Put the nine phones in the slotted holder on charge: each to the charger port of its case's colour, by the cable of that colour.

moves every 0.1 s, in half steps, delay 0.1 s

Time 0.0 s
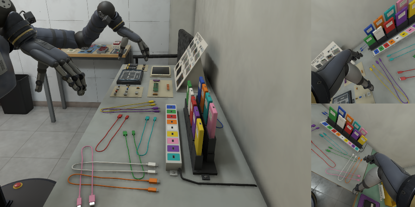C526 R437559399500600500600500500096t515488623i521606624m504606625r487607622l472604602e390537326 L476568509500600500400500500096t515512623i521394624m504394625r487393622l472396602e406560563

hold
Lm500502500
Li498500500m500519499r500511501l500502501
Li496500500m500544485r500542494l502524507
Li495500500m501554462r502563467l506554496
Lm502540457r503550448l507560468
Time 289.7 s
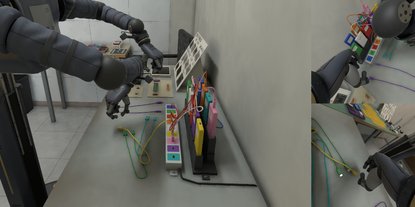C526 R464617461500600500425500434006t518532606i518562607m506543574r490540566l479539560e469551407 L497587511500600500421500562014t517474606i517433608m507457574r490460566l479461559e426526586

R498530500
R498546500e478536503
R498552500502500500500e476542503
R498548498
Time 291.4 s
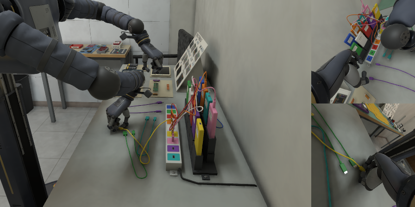C526 R464631461500600500425500434000t518536605i518560606m506543572r490540564l479539558e464560409 L496587511500600500421500562014t517474606i517433608m507457574r490460566l479461559e426526586

R500500500t502516491i503484492m500500497r500500497l501501497
R502492500m500500497
R502482500m500500497r500500497l500500498
R500472500i503484490m500500497r500501497l500500498
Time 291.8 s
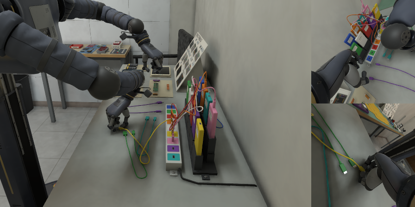C526 R464630461500600500425500434000t518536606i519559607m506543569r490540561l479540555e465559408 L497587511500600500421500562014t517474606i517433608m507457574r490460566l479461559e426526586

R500462498500506500500 L498498494
R500454498500514500500t502517489m500500497r500501498l500501498 L497496486500502498500
R502450498500526502500 L495494474500502496500
R504452496500540504500 L492492464500504494500
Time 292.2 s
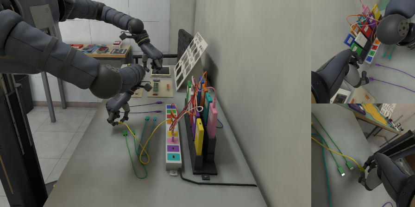C526 R464622461500600500420500440000t518536606i518559607m506544565r490541558l479540552e467557405 L496586509501600500422501562014t517474606i517433608m507457574r490460566l479461559e427527585

R510454493498554506500m500501498r500501499l500501499e512484459 L490492456502506492500
R513456489496562508500e516476453 L490490452501506490500
R517460487497566512500e509486445 L491490448501506490500
R519466485499568516500m500501500r499501499e499502440 L493490448499508488500
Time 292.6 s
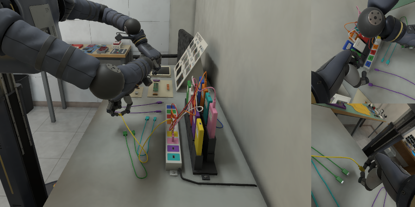C526 R466612460495600500403495476001t518536606i518559607m506544563r490542557l478541551e469554395 L494585500507600500424505565014t517474606i517433608m507457574r490460566l479461559e431531583

R521472481499568520500e491512440 L499490450501508488500
R523476479497566524500e487512441 L503490452501508488500
R525480479499564526500e483514443 L509492451501508486500
R527484479499562528500e479516443 L511492451499510486500
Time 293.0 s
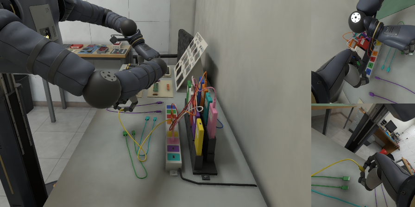C526 R470606456481598504405480525001t518536606i518559607m506545563r490542556l478541551e466556382 L495582489516599500429511570014t517474606i517433608m507457574r490460566l479461559e437536579

R527488479500562530500e473520445 L509492451501510486500
R525490477502562532500e467528448 L509490451501508486500
R525492475502560534500 L507490452501508486500
R525494475504558536500 L505492452499510488500
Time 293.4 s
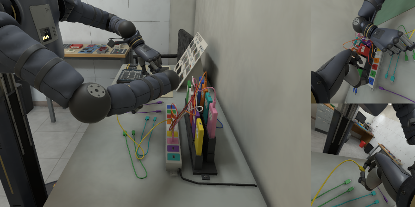C526 R475603452463591517433461563001t518536606i518559607m506545563r490542556l478541551e460561371 L498580479526597500435518574014t517474606i517433608m507457574r490460566l479461559e444542573

R525494477504558538500 L501492450499510488500
R523494477504556538500 L499492450501508486500
R523494475506556540500 L497492450501508486500
R523494475508556540500 L497492450501508488500
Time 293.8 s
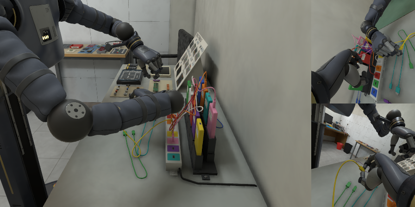C526 R480601448451578538477446581001t518536606i518559607m506545563r490542556l478541551e451567361 L498579469535594498442523578014t517474606i517433608m507457574r490460566l479461559e450547566

R523494473510554542500e448520455 L495492450501508488500
R523494473510552542500e446518457 L492492452501508486500
R523494473512552543500e442518461 L489494452499508486500
R523494475512552543500 L487496451499508488500
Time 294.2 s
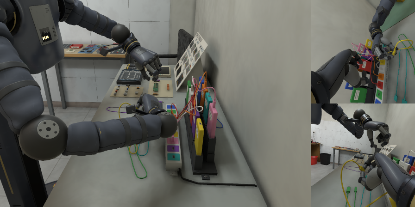C526 R485599443450559563527441576001t518536606i518559607m506545563r490542556l478541551e439571352 L498577458544590496450528582014t517474606i517433608m507457574r490460566l479461559e455552558

R521494475512548541500 L483496451501508488500
R521494475512542535500e441520481 L480498453501508488500e520518461
R517496479509534528500e448524495 L478502455501508490500
R513496485507524520500e460520500 L474506459499508490500
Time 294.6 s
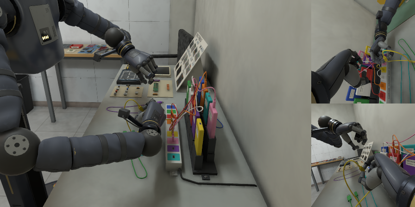C526 R490597438460539583566449556001t518536606i518559607m506545563r490542556l478541551e427575348 L494576448551586494457531585014t517474606i517433608m507457574r490460566l479461559e459556550

R508496492505514512500 L472510467499508490500
R504498498 L471514476499506490500
L479514481502504494500
L491512486500502496500
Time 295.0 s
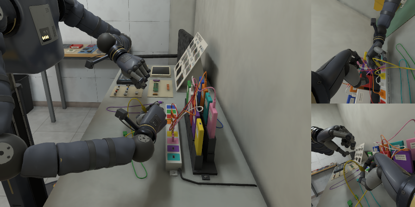C526 R492596436465534587574453548001t518536606i518559607m506545563r490542556l478541551e424576348 L489578441556582491464534587014t517474606i517433608m507457574r490460566l479461559e459562545

L499506490500502498500
hold
hold
hold
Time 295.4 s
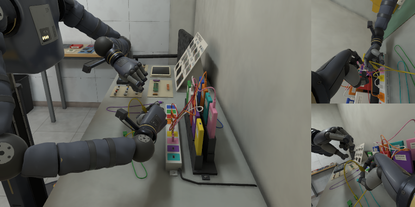C526 R492596437465534587574453548001t518536606i518559607m506545563r490542556l478541551e424576348 L488579439557581491465534587014t517474606i517433608m507457574r490460566l479461559e459562544

hold
hold
L508508492508494508500t501495500i501505500
L515514483519490517500
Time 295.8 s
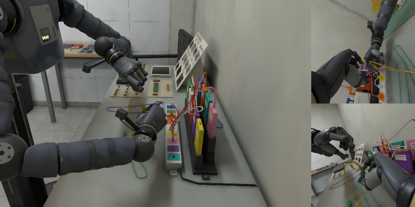C526 R492596437465534587574453548001t518536606i518559607m506545563r490542556l478541551e424576348 L488580439557582492464533587014t517474606i517433608m507457574r490460566l479461559e460562542

L521518477527486527500i501505500
L521520477532484530500
L513528479527486525500t500499500
L505536484519492515500t500499500
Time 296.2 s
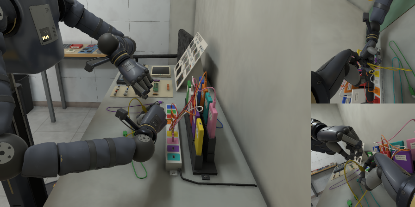C526 R492596436465534587574453548001t518536606i518559607m506545563r490542556l478541551e424576348 L492584435540590514451508587006t517469606i518438608m507457574r490460566l479461559e468560527

L497534490508496508500t500501500i500503499
L496524496t501496498i501507497m500500498r500500498l500500498
L498512500t500499500i499500500m500500501r499500500l501500500
Rt501516490r500501500 Lr500500501l500500501
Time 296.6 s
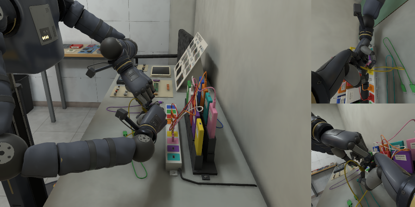C526 R492596437465534587574453548001t518536606i518559607m506545563r490542556l478541551e424576348 L491591434535591521449500586002t518467605i519443606m507457573r490460565l478461558e468562524

Li499496501r500500501
hold
L498500500t500496500i501504500
Lt500495500
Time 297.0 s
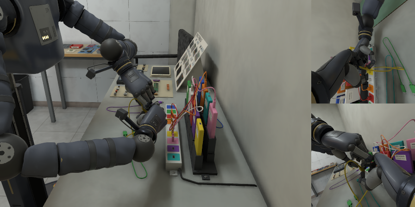C526 R492596437465534587574453548001t518536606i518559607m506545563r490543556l478541551e424576348 L491591434535591520449501586003t518466606i518440608m507457575r490460566l478461560e468562524

Li501505500
Li500505500
Lt500504500i500505500
Lt500503500i499500500
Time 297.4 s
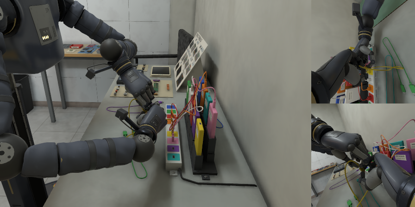C526 R492596436465534587574453548001t518536606i518559607m506545563r490543556l478541551e424576348 L491591434535591520449501586000t517464606i519446608m507457575r490460566l478461560e468562524

L500502500t501492495i502508495m500500498r500500499l501500499
Lt502481489i503515488m500500497r500500497l501500497
Lt504476484i505520484m500500497
Lt503477485i504521484m500500497r500500497l501500497
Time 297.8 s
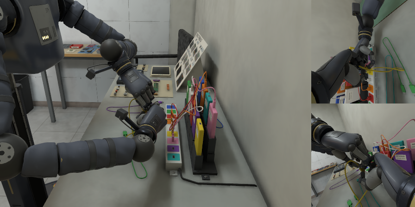C526 R492596437465534587574453548001t518536606i518559607m506545563r490543556l478541551e424576348 L491591434535591520449501586000t518462605i520447607m507457572r490460564l479461557e468562524

Lm500500497r500500497l501500498
Lt504477484i505522483m500500497r500500497l500500498
Lt504476483i505523482m500500497r500500497l500500498
Lm500500497r500500497l500500498
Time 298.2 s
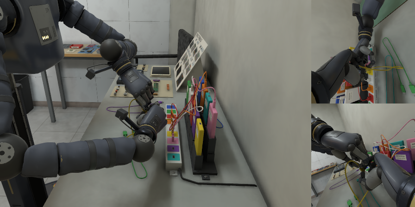C526 R492596437465534587574453548001t518536606i518559608m506545563r490543556l478541551e424576348 L491591434535591520449501586000t517462606i519447608m507457568r490460560l479461555e468562524

hold
Li506523480m500500497r500499498l500499498
Rt501513492i503487492
R500498498t500504498i501495498
Rt500499500i500501500 Li506523481m500499498r499499499l500499499
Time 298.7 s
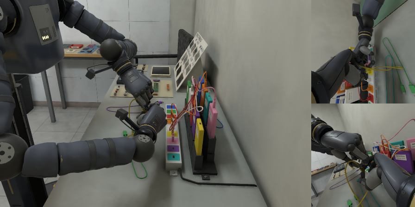C526 R492596437465534587574453548001t518536606i518559608m506545563r490543556l478541551e424576348 L491591434535591520449501586000t517462606i519447608m507457564r490459558l479460552e468562524

R502498496t500498500i500502500
R504498492t501496501i500504500 L504498498
R513498477t500495500i499504499 L515488485m500499500r500499499l500499499
R520498461t499488500i498511500m500499505r500498503l500499501 L530474470498498500500
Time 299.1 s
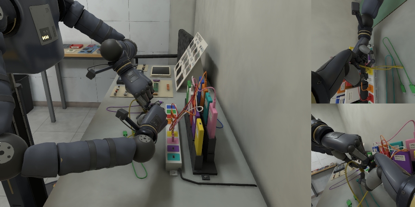C526 R493596434465534587574453548007t518532607i518563608m506545563r490543556l478541551e424575347 L493590433535591520449501586000t517462606i519447609m507455563r490458557l478458551e468562522

R527496450t497483503i497519503m500498507r500497504l501498505 L548460455494488502500e525476451
R529494444t497482511i498523513m500498508r500498507l500499504e508496500 L561452447488474505500
R533490436494500496500t497486512i498515512m500500506l500499503 L565452447482460505500t504479485i505520484m500500499r500499499
R530490428485498491500i500506507r500500504l500500502 L566456453478448507500t503483489i504517488l500500499
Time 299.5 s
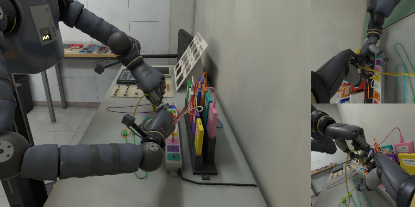C526 R499595423465536587573453549039t515512617i515587619m506543572r490540563l478540556e426574346 L504581422529594519434505575000t517462606i519447608m507455563r490458556l478458551e473558510

R521486413477498485500t499496503m500500502 L566462458474444509500t503482488i504518487r500499499
R507484402469498480500t500497501r500500502l501500502 L568470462474442509500t504479486i505520485e509476433
R491482398465496476500t501498501m500500501 L572480466474442507500t504477484i505521483l501500501e519452447
R481480401463496474500l500500502 L577486472474444507500e526436457
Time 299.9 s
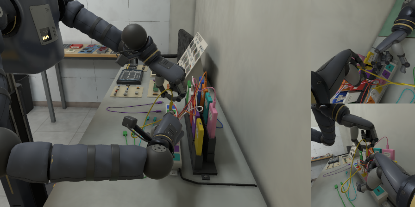C526 R501592402471558576566454560044t514507620i515587621m506543574r490540565l479539558e426564336 L518575414515598511409510540000t517462606i519448608m507455562r490457555l478458550e475552495

R475484403461496474500l500500502 L577496478478450507500e522438461
R471486405459496474500 L573502482482458505500t505475482i506523481e514446461
R471486405461496474500 L557514485486472503500e508460470
R471484405461496474500 L540524490492484500500m500500501e505472480
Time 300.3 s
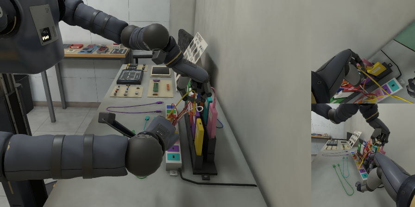C526 R496590381483582555556462574044t515506620i515587621m506544574r490540566l478539560e416551324 L533576409509600501401509509000t516462607i519448608m507455562r490457555l478458551e478540487

R469486403463496476500 L520526497496494500500e502490494
R469486403465496478500 L506520500e502494500
R473488413471498481500 L500514500t505477483i506522482e502494504
R478490425477498485500 L500508500t504480487i505519486m500499499l500500499e504492502
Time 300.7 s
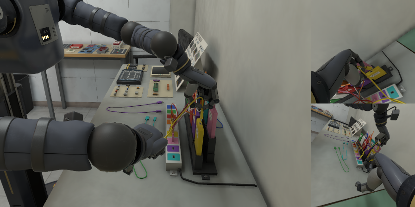C526 R490588360497595532549474583044t515506620i515587621m506544574r490540566l478539560e406536316 L536580408508600500401508506000t516462607i519448609m507455563r490457555l478458551e479538486

R483494443485498491500 Lt503484491i503515490m500499498r500499499
R490494460492498494500 Lt503487493i503513492
R495498480 Lm500501500
L500500502r500500501l500500501
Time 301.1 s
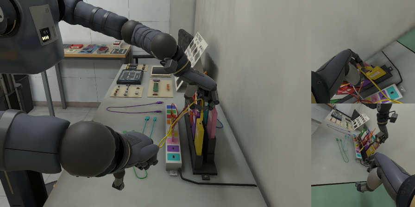C526 R488587350501597525547478585044t515506620i515587621m506544574r490540566l478539560e402530314 L536581408509600500401509506000t516462607i519448609m507454561r490456554l478458550e479538487

hold
hold
Rt500502497i500496494 L500492500500502500500
Rt501510489i501488487 L496484500502504498500e506482506
Rt501512486i501489488 L486476505502508496500
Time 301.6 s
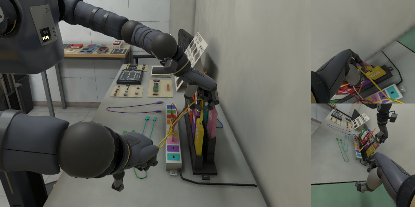C526 R488587350501597525547478585040t515508619i515583617m506544574r490540566l478539560e402530314 L536580408509600500401509507000t516462607i519448609m507455562r490456556l478458551e480536487

Rt501510490i501491494 L474472507504512492500
Rt501508496i501492499 L451476513505520490500
Rt501504499i501495500 L431482518509528485500
Ri501495500 L415488522511538481500t503486491i503514490m500500501e509498564
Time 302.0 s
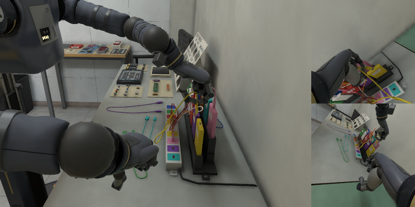C526 R488587350501597525547478585020t516521607i517570608m506544574r490540566l478539560e402530314 L529575410516599502403515519000t516462607i519448609m507455562r490456556l478458551e482536496

R500500504t500501500 L409494525513544477500t503483489i503516488e507494566
R503500522504500502500t500501500 L409498527513546475500t504481487i504518486e503498562
R508500546508502506500t501504500 L411504529513546475500t504479485i504520484e501496560
R514502571517502513500t500501499i500498499 L418516534513546477500t505477483i505522482e499496562
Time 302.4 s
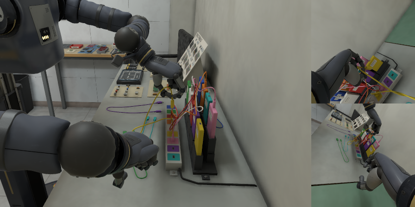C526 R488587353500596527547476585017t517523607i518567608m506544574r490540566l478539560e404533315 L510574415533594503418528550000t517462607i519448609m507455562r490456556l478458551e483535509

R519504589525502517500t501506498i501494497m500500498r500500498l501500498 L426528544515546477500t505475481i506523480e496500568
R521504599533504522500t500501499i500498499m500499500r500500501l501500500 L437544551513546477500e488508577
R521504603537504526500t500505499i500496499m500500498r500500499l500500499 L447554557513544477500i506523480e482510581
R522506605541504526500t500500501i499504501m500500501r500500501l500500501 L459558556511536481500e480510575
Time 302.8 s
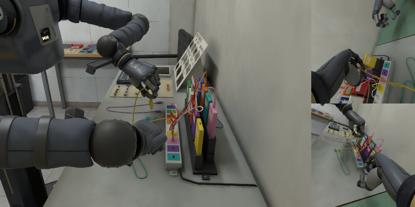C526 R492587373488588545553467578010t517527605i518563606m506543573r490540565l479539559e412545320 L496580425550587497445534576000t516462607i519448609m507455562r490456556l478458551e480536525

R522508605541504526500i499504501 L471554550507528486500t504478485i505520484
R521508603544504528500t500498501 L480542537506520492500t504482489i504517488m500499498r499500499l500500499
R519508603542504528500e539562552 L487530527504512496500t503487492i503513491
R518510605540504528500e533558554 L495516514502506498500m500500499
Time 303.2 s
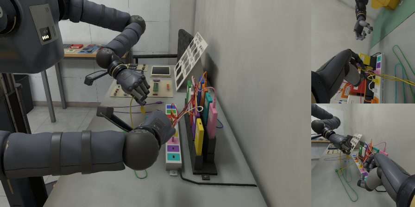C526 R496588396473566570563457565012t517528606i517567607m506543574r490540566l479539560e421560331 L490590434557582492464534587000t516462607i519448609m507455561r490456555l477458550e476538536

R514512605537504524500e527558559 Lm500500501l501500500
R505516598533504520500e515554555
R496518582525504515500
R489516561515502509500
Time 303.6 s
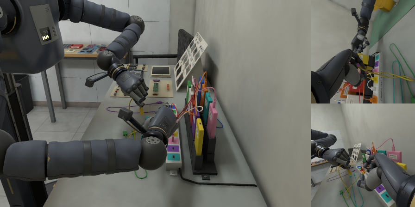C526 R498590418466541585572453552013t517527606i517567607m506543574r490540566l479539560e425571342 L490591435557581491465534587000t516462607i519448609m507454562r489456555l478458550e476538536

R488514539508502506500
R493508518
R498502506
R500500500500500500500
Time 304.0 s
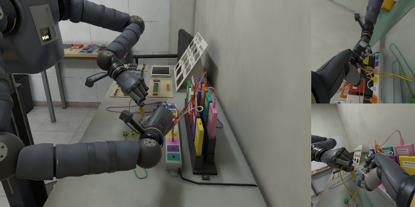C526 R496592426465535587574453548013t517527606i517567607m506543574r490540566l479539560e424574345 L490591435557581491465534587000t516462607i519448609m507454562r489456555l478458550e476538536

hold
R498500500500500502500
R492504506497500514500
R489510513495500528500
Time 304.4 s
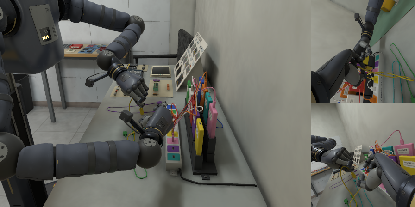C526 R495593427463533587577459549013t517527606i517567607m506543574r490540566l479539560e424573345 L490591435557581491465534587000t516462607i519448609m507454562r489456555l478458550e476538536

R485514517492500544500
R481516521491500553500
R477516529492502538500
R476514535495502520500
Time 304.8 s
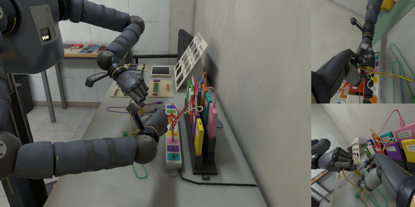C526 R491595431455525586585485550013t517527606i517567607m506543574r490540566l479539560e424571342 L490591435557581491465534587000t516462607i519448609m507454562r489456555l478458550e476538536

R480512533e500500500
R485508525e502500502
R495504512500500500500e500502502
hold
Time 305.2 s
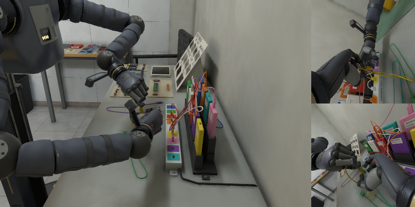C526 R488597436454524585586488550013t517527606i517567607m506543574r490540566l479539560e424572343 L490591435557581491465534587000t516462607i519448609m507454562r489456555l478458550e476538536

hold
hold
Rt500505500i500495500
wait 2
Ri500495500
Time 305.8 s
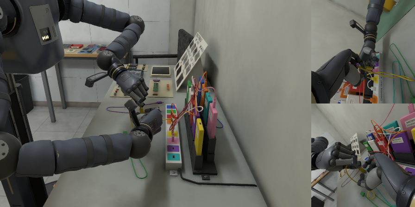C526 R488597436454524585586488550007t517531606i518563608m506543574r490540566l479539560e424572343 L490591435557581491465534587000t517462607i519448609m507454562r489456555l478458550e476538536

Rt500501500
Rt500502500i500495500
Rt500503500i500495500
Rt500503500i500499500
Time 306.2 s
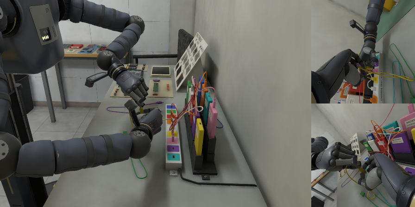C526 R488597436454524585586488550002t517533606i518559608m506543574r490540566l479539560e424572343 L490591435557581491465534587000t517462607i519448609m507454562r489456555l478458550e476538536

Rt501502499i501497498
Rt501508495i502490494m500500498r500500498l500500498
Rt502515491i503484490m500500497r500500497
Rt502516490i503484489m500500497r500500497l501500497
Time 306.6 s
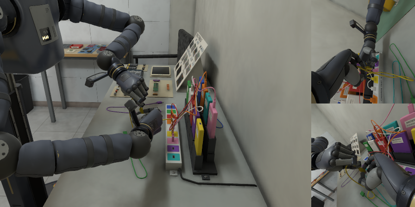C526 R488597436454524585586488550000t518535606i519557608m506543573r490540565l479539559e424572343 L490591435557581491465534587000t517462607i519448609m507454562r489456555l478458550e476538536

Rt502517490i503483489m500500497r500500497
Rm500500497r500500497l501501498
Rm500500497r500500497l501500498
Rm500500497r500500497l500500498
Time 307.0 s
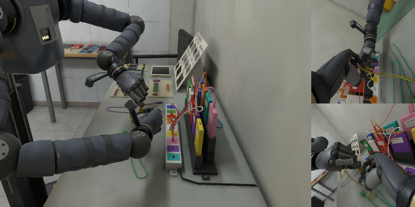C526 R488597436454524585586488550000t518536606i519557607m506543568r490540561l479540555e424572343 L490591435557581491465534587000t517462607i519448609m507454562r489456555l478458550e476538536

hold
Ri503483489m500500497r500501497l500500498 Lt502489494i502511493m500501502r500501502l500501501
Lt502495496i501503496m500501505r500502504l500501503
Lt501503499i499494499m499502509r501503508l501502505
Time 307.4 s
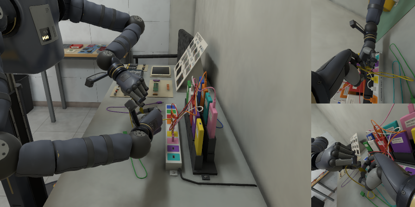C526 R488597436454524585586488550000t517536606i519557607m506543565r490540558l479540553e424572343 L490591435557581491465534587000t517462607i519448609m507455563r490457556l478458551e476538536

Rm500501498r500501499l500501499 Lt501505500i499491499m499499508r500502509l501502508
Lt500506500i498491500m500500503
Li499496501m500500502r500500502
Rm500501499r499501499l500501499 Lt500501500m500500502r500500501
